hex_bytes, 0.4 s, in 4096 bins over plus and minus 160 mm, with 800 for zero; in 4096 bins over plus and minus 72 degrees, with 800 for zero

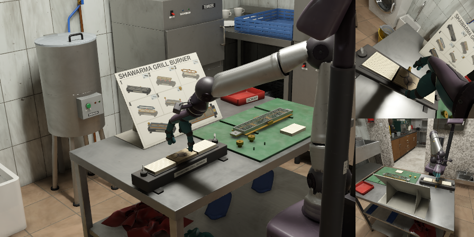R -19 653 1464, 0 100 0, -69 0 73, 73, tips 15 3 124, 24 91 125, 6 91 125, -10 40 67, -22 39 60. Base. Camera 751, -2 36 93, 100 5 0

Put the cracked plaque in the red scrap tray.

7E78038038008008003C2800800800800800800800800800800800800800800800800800800
